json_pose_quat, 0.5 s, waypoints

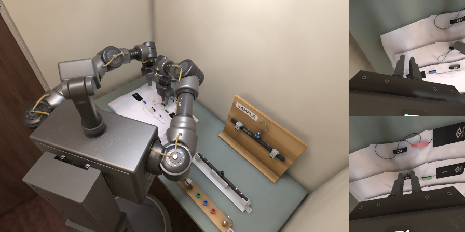R 599 -26 41, 0 0 -100, -51 -86 0, 19. L 684 107 71, 0 0 -100, -85 -53 1, 14. Base. Camera -264 -347 1005, 61 18 -77, 32 -95 3
{"right": {"position": [0.599, -0.026, 0.041], "rotation": [0.001, -0.964, 0.264, 0.001], "gripper": 0.019}, "left": {"position": [0.684, 0.107, 0.071], "rotation": [0.003, 0.876, -0.482, -0.001], "gripper": 0.014}, "base": [0.000, 0.000, 0.000]}

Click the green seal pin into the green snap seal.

{"right": {"position": [0.601, -0.029, 0.029], "rotation": [0.001, -0.967, 0.256, 0.001], "gripper": 0.012}}
